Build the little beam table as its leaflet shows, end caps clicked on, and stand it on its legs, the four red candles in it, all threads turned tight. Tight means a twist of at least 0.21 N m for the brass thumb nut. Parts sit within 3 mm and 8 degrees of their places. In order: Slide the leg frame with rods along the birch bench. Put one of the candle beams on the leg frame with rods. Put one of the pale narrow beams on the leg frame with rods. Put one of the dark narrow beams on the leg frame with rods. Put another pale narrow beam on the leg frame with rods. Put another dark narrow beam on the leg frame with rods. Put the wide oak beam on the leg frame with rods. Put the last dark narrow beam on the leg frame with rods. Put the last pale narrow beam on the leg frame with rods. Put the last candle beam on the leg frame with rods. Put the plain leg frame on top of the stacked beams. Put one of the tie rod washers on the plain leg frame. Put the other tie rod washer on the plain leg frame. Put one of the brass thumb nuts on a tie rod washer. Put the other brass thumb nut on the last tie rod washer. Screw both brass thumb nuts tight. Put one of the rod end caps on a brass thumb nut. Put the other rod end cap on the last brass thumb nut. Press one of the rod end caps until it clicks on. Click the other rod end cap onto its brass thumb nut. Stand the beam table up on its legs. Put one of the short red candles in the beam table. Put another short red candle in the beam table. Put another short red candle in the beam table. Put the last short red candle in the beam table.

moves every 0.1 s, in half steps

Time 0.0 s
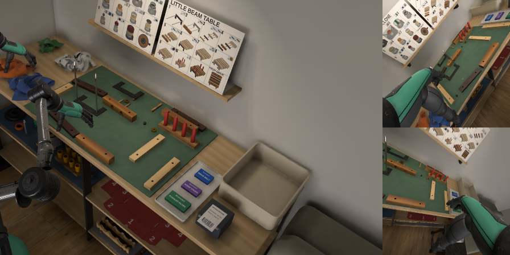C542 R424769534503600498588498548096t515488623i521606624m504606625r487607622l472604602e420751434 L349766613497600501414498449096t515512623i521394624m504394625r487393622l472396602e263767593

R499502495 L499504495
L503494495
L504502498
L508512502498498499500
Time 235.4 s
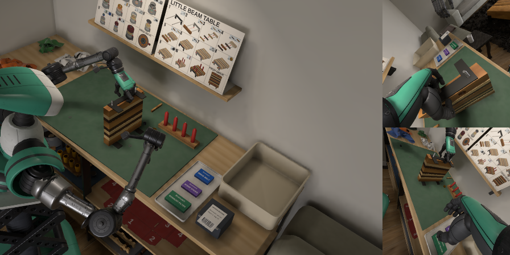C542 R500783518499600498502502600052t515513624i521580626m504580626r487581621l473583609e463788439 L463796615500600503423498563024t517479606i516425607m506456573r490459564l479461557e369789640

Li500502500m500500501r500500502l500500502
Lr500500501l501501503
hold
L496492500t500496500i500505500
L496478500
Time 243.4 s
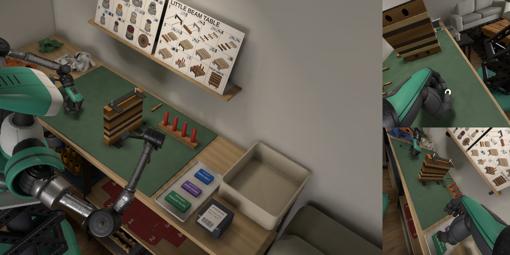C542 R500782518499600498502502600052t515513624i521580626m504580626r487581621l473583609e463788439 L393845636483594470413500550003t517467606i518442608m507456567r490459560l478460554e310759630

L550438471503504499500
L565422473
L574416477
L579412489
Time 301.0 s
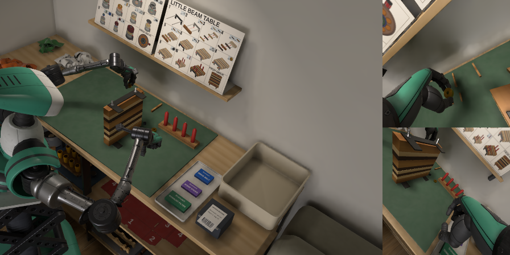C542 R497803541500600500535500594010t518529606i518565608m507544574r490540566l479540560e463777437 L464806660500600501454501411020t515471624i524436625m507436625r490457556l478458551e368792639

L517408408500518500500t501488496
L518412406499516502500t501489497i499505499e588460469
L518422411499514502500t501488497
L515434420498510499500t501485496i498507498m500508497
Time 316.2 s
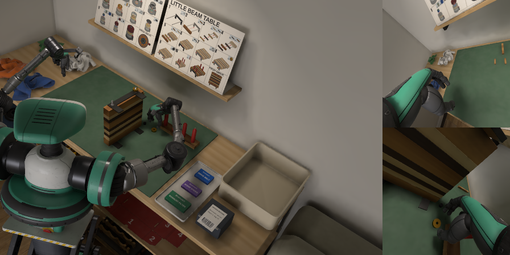C542 R503838627500600500437500578044t515517625i524576625m507576625r490540566l479539560e525790527 L391779637500600500510500400040t515481625i523426625m506425625r490460566l478461560e337779570

R498528499
R498528499
R500528500
R500528500
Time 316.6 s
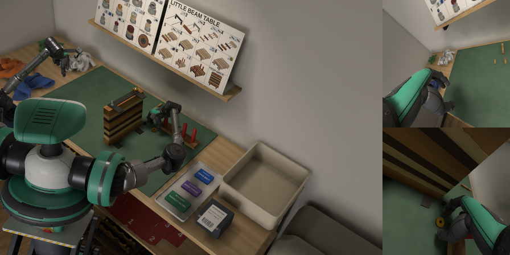C542 R503844627500600500437500578044t515517625i524576625m507576625r490540566l479539560e524793527 L391779637500600500510500400040t515481625i523426625m506425625r490460566l478461560e337779570

R500528500
R498524499
R500516500
R500510500
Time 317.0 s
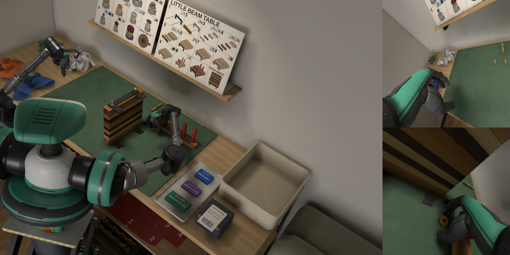C542 R503849627500600500437500578044t515517625i524576625m507576625r490540566l479539560e523795527 L391779637500600500510500400040t515481625i523426625m506425625r490460566l478461560e337779570

hold
hold
R501502498
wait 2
Rt500506500i500495500m500495500
Rt500512500i500489500m500489500
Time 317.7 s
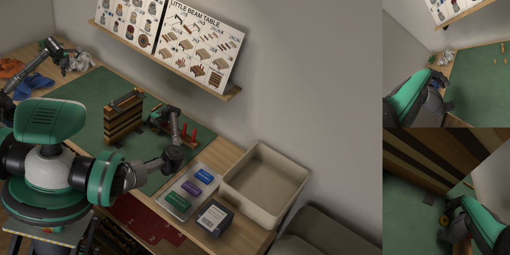C542 R503849627500600500437500578043t515518625i524575625m507575625r490540566l479539560e523795527 L391779637500600500510500400040t515481625i523426625m506425625r490460566l478461560e337779570

Rt500513500i500488500m500488500
Rt500508499i499498500m500498500
Rt502521494i499493498m499493497r500500498l500501498
Rt503534487i498485495m499486494r500500497l501500497
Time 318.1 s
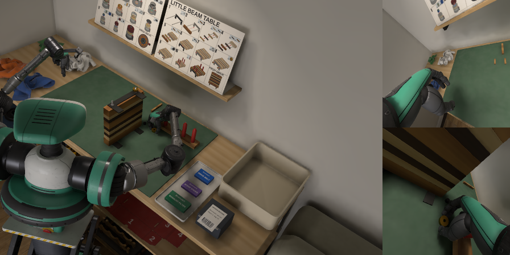C542 R503849626500600500437500578024t515528624i523566625m506566625r490540566l479539559e523795527 L391779637500600500510500400040t515481625i523426625m506425625r490460566l478461560e337779570

Rt504536485i498482494m499483493l501501497
Ri497481494m499484493r500500497l501501497
Rt503531487i497483494m500485494r500500497
Rt503527489i498485495m500487495l500500498
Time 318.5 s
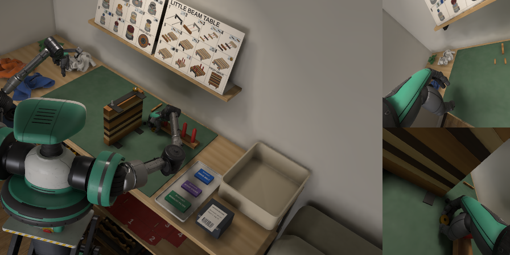C542 R503849627500600500437500578018t515531624i524565625m505564624r490540562l479540555e523795527 L391779637500600500510500400040t515481625i523426625m506425625r490460566l478461560e337779570

R500500500t502519494i499490497m501491497r500500497l500500498
R500498500t501514496i499493498m500494498l500500498
R500492500t501512496r500501497l500501498
R500486500t501509498i498495499m500496499r500501497l500501498
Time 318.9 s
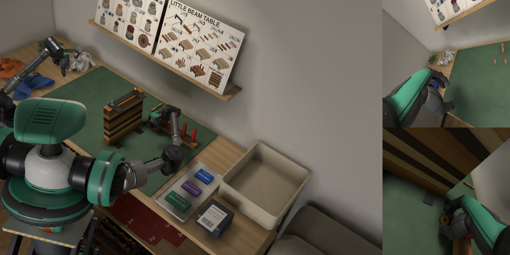C542 R503849627500600500437500578020t515530624i524565625m506565625r490540559l479540553e523795527 L391779637500600500510500400040t515481625i523426625m506425625r490460566l478461560e337779570

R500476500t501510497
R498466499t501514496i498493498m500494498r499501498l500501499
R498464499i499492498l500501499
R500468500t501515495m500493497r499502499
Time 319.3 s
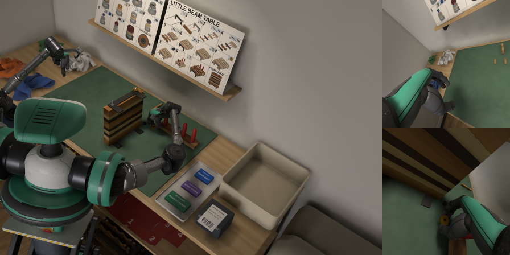C542 R503844627500600500437500578020t515530624i523565625m506565625r490542556l478542551e524793527 L391779637500600500510500400040t515481625i523426625m506425625r490460566l478461560e337779570

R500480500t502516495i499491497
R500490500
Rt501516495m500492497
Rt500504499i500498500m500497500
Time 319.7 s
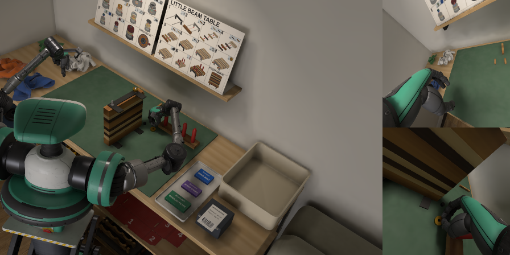C542 R503841627500600500437500578000t517544619i522557622m506558622r490543556l478542551e524792527 L391779637500600500510500400040t515481625i523426625m506425625r490460566l478461560e337779570

Rt498486505i501506503m500505503r500497510l501497509
Rr500498507l501498506
Rt499484504i501508502m500509502r500499506
Rt500486501i500511500m500511501r500500502l500500502
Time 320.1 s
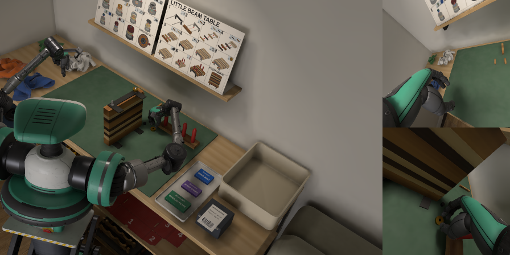C542 R503841627500600500437500578017t515532624i523563625m506563625r490541563l479540557e524792527 L391779637500600500510500400040t515481625i523426625m506425625r490460566l478461560e337779570

R497502501t500486500i500513500m500513500r500500502
R495504504r500500502
R494504506t500494500r500500502l500500501
R494504506
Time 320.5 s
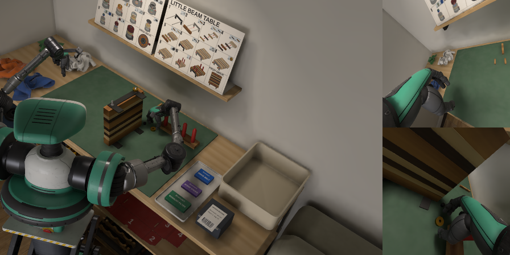C542 R502842627500600500437500578042t515518624i523575625m506576625r490541565l478539559e523792527 L391779637500600500510500400040t515481625i523426625m506425625r490460566l478461560e337779570

Ri500501500
R497500501
R500500500
R500504500
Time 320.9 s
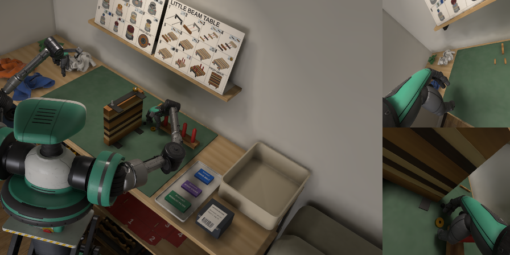C542 R501842628500600500437500578044t515517624i523576625m506576625r490540566l478539559e523793528 L391779637500600500510500400040t515481625i523426625m506425625r490460566l478461560e337779570

R500510500
R498518499
R500524500
R500528500
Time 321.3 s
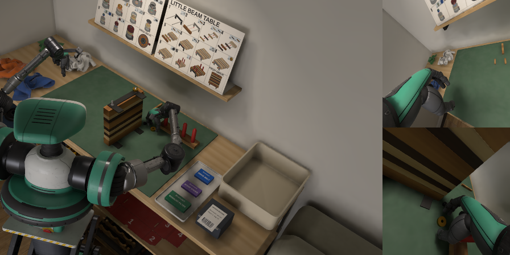C542 R501846628500600500437500578044t515517624i523576625m506576625r490540566l478539559e523794528 L391779637500600500510500400040t515481625i523426625m506425625r490460566l478461560e337779570

R500524500
R500518500
R500510500
hold
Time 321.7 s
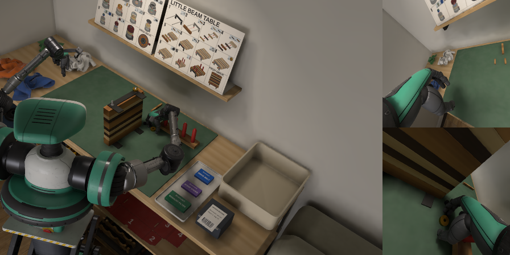C542 R501849628500600500437500578044t515517624i523576625m506576625r490540566l478539559e522796528 L391779637500600500510500400040t515481625i523426625m506425625r490460566l478461560e337779570

hold
Rt500504500i500497500m500497500
Rt500509500i500491500m500492500
Rt500512500i500488500m500489500
Rt500503500i500498500m500499500
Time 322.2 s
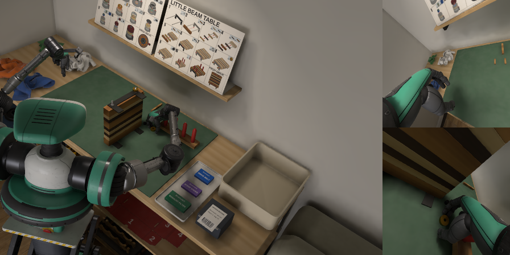C542 R502849628500600500437500578033t515521625i524569625m506569625r490540566l478539559e522796528 L391779636500600500510500400040t515481625i523426625m506425625r490460566l478461560e337779570

Rt502519496i499493498m500493498r500500498l501500499
Rt504534488i498485495m499486494r500500497l501500497
Rt505542482i498479493m499480492
Rt504535484r500500497
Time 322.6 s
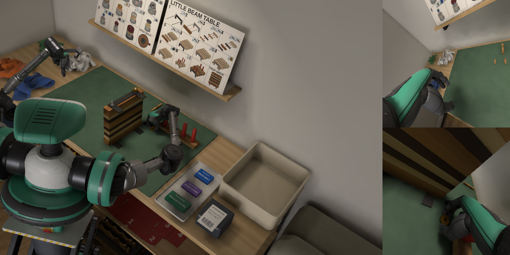C542 R501850628500600500437500578019t516531623i524565625m506565624r490540563l479539557e522796528 L391779637500600500510500400040t515481625i523426625m506425625r490460566l478461560e337779570

Rt503532486r500500497l501500498
Rt503529487i497483494m500485494l501501498
Rt502526489i497485495m500487495r500500497l500501498
Rt501520493i497489497m500490497l500500498
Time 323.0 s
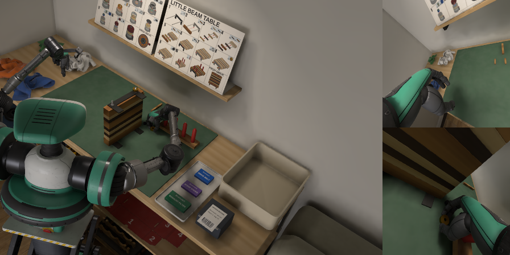C542 R501850628500600500437500578019t516531623i524565625m506565624r490540561l479540555e522796528 L391779637500600500510500400040t515481625i523426625m506425625r490460566l478461560e337779570

Rt500512496i498493498m500493498r500501497l500500498
Rt500510497m500494498l500501498
R500498500t500509497i499493498m500494498r500501497l500501498
R500496500t500511497r500501498
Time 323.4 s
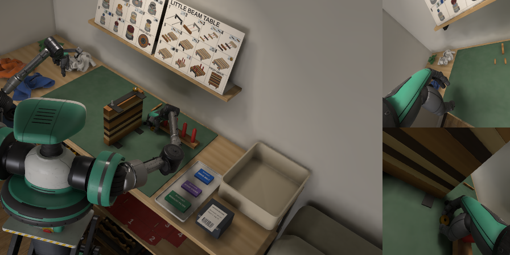C542 R501850628500600500437500578020t515530623i523565625m506565624r490541558l478541552e522796528 L391779637500600500510500400040t515481625i523426625m506425625r490460566l478461560e337779570

R501490498t501514496i499492498m500493498l500501499
R501484498t501519494i499490497m500491497r500501499e504486500
R500476500t502520493m500490496r500502499
R500468500t502521493i498488497m500489496
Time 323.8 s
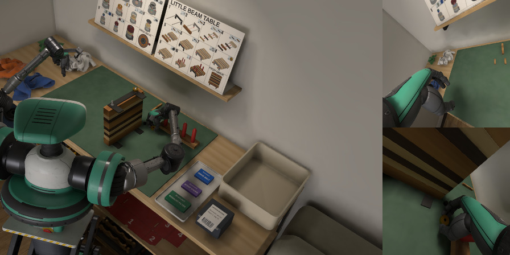C542 R502847628500600500437500578020t515530623i524565625m506565625r490542556l478542551e523794528 L391779637500600500510500400040t515481625i523426625m506425625r490460566l478461560e337779570

R498466499i498489497
R498470499t502519494
R498480499
Rt501517495i498491497m499491497
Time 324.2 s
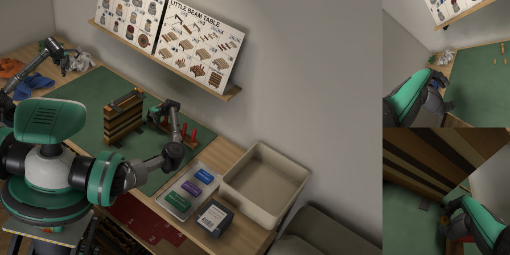C542 R501841628500600500437500578020t516530624i524564625m507565625r490543556l478542551e523792528 L391779637500600500510500400040t515481625i523426625m506425625r490460566l478461560e337779569

Rt501515496i498492498m499493498
Rt501514496
Rt501514496i499493498
R500496500t501512497i499493498m500494498
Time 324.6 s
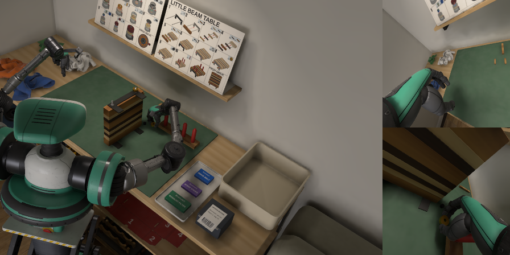C542 R501841628500600500437500578020t516529624i523564625m506565625r490543556l478542551e523792528 L391779637500600500510500400040t515481625i523426625m506425625r490460566l478461560e337779569

R502484501t500511497i499494498
R502464504m500495498
R504434505
R503408506
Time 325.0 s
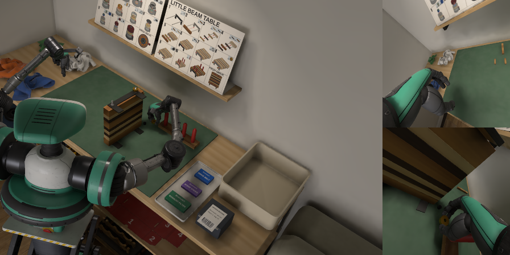C542 R502835629500600500437500578020t515529624i523564625m506565625r490543556l478542551e523789529 L391779637500600500510500400040t515481625i523426625m506425625r490460566l478461560e337779570

R501384505
R501376503501500498500e496446511
R497372498503500499500t501513497m500494498e498444508
R492374493503500499500e496446502
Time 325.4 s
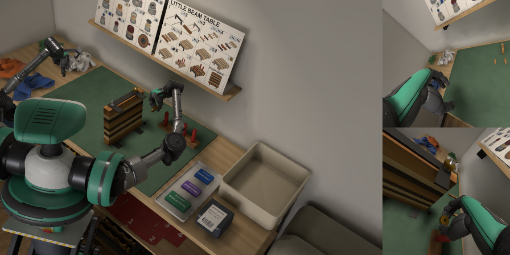C542 R502811629500600501437499578020t515529624i523564625m506565625r490543556l478542551e522780531 L391779637500600500510500400040t515481625i523426625m506425625r490460566l478461560e337780570

R483376485503498499500e495452501
R474380478503500499500e498452496
R463396469503500499500t501511497
R453412461503500499500
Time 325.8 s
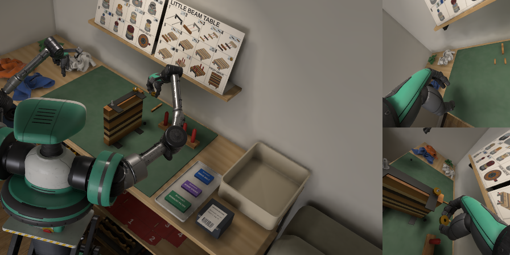C542 R497788626501600503437498578020t515529624i523564625m506565625r490543556l478542551e522770530 L391779637500600500510500400040t515481625i523426625m506425625r490460566l478461560e337779570

R443434455
R432452450t500510497m501495498
R416474446i499495499
R405488441e513492482
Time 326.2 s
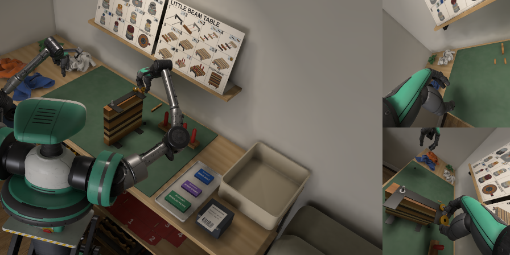C542 R484778616501600504437497578021t515529624i523564625m506565625r490543556l478542551e525768527 L391779637500600500510500400040t515481625i523426625m506425625r490460566l478461560e337779570

R396504443m500495498
R397514451
R408522464
R424516479
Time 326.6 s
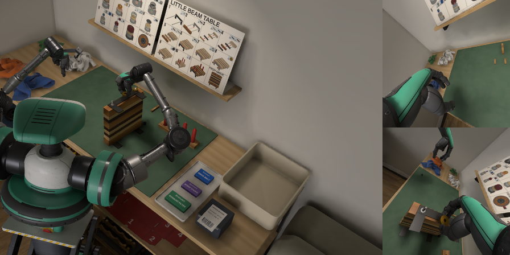C542 R464780606501600504437497578021t515529624i523565625m507565625r490543556l478542551e525767526 L391779636500600500510500400040t515481625i523426625m506425625r490460566l478461560e337779569

R447510487
R467506492
R484502495
hold
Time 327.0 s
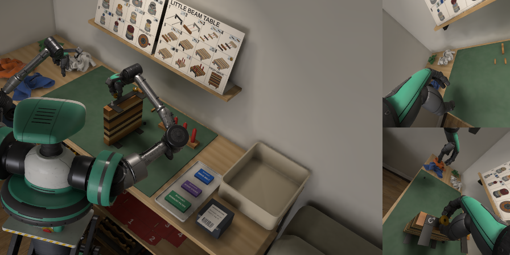C542 R456781605501600504437497578021t515529624i523565625m507565625r490543556l478542551e523768528 L391779637500600500510500400040t515481625i523426625m506425625r490460566l478461560e337779569

hold
hold
R498500496
R493500491
R489500487
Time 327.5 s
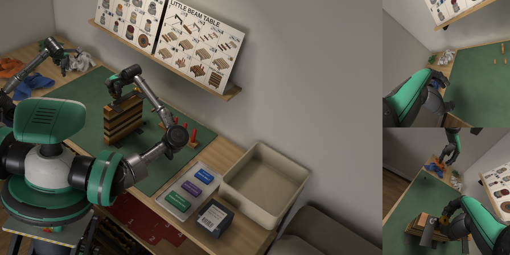C542 R455782604501600504437497577021t515529624i523565625m507565625r490543556l478542551e523768528 L391779637500600500510500400040t515481625i523426625m506425625r490460566l478461560e337779569

R487500483
R487500483
R489502487
R493504491
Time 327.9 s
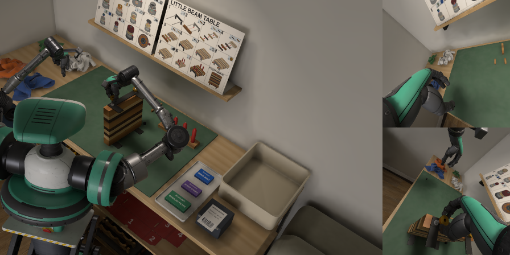C542 R453782601501600504437497577021t515529624i523565625m507565625r490543556l478542551e524768528 L391779637500600500510500400040t515481625i523426625m506425625r490460566l478461560e337779569

R496504495
R498506499
R498508499
R498510499
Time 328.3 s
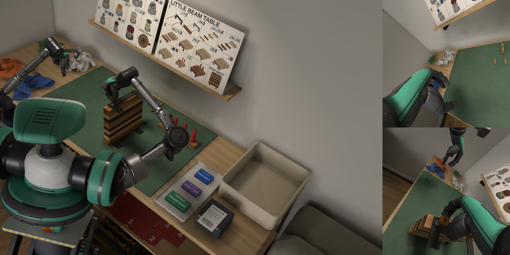C542 R452783601501600504437497577021t515529624i523565625m507565625r490543556l478542551e524768528 L391779637500600500510500400040t515481625i523426625m506425625r490460566l478461560e337779569

R499510497
Rt501512497i500494498m500494497
Rm500493497
Ri499493498
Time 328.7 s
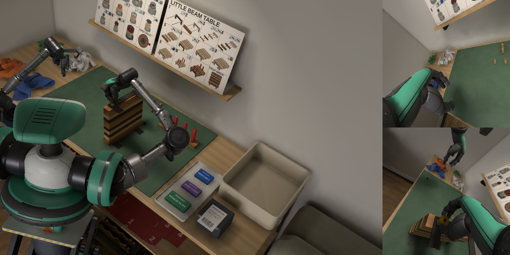C542 R452785601501600504437497577020t515529624i524564625m507565625r490543556l478542551e524769527 L391779637500600500510500400040t515481625i523426625m506425625r490460566l478461560e337779569

Rt501513496
Rt501514496
R500500500
R500502500
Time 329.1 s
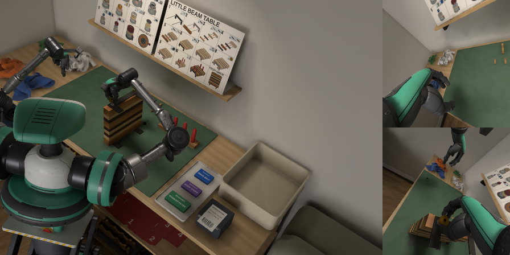C542 R452785601501600504437497577020t515529624i524564625m507565625r490543556l478542551e524769527 L391779637500600500510500400040t515481625i523426625m506425625r490460566l478461560e337779569

R500508500
R502512501
R502516501500502500500e506500494
R502518501501506498500
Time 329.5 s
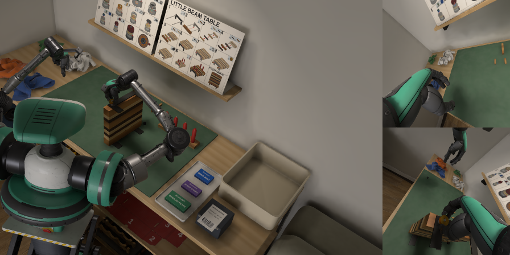C542 R452787601501600504437497578020t516529624i524564625m507564625r490543556l478542551e525770527 L391779637500600500510500400040t515481625i523426625m506425625r490460566l478461560e337779569

R500516500501514498500
R502508501500524500500
R502504501500528500500
R502504501500524500500
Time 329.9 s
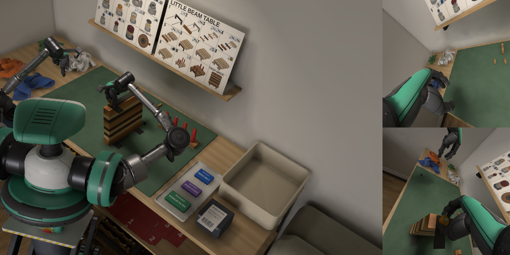C542 R452788600502600504450497586020t516529624i524564625m507564624r490543556l478542551e525769526 L391779636500600500510500400040t515481625i523426625m506425625r490460566l478461560e337779569

R502504501500516500500t500507498i499496499m500497499
Rt501500500i500500501m500499500
Rt500499500i500501500m500501500
Rt500499500i500502500m500502500
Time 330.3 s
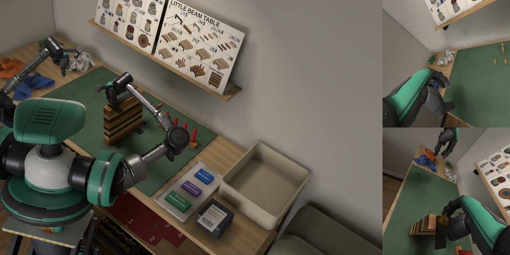C542 R452789601502600504454497589023t516527624i524566626m507565625r490543556l478542551e525768526 L391779637500600500510500400040t515481625i523426625m506425625r490460566l478461560e337779570

Rt500498500i500502499m500503500
Rt500497500i500503500m500503500
Rt500492500i500508500m500507500r500498504l501498502
Ri500507500r500499503l500499503
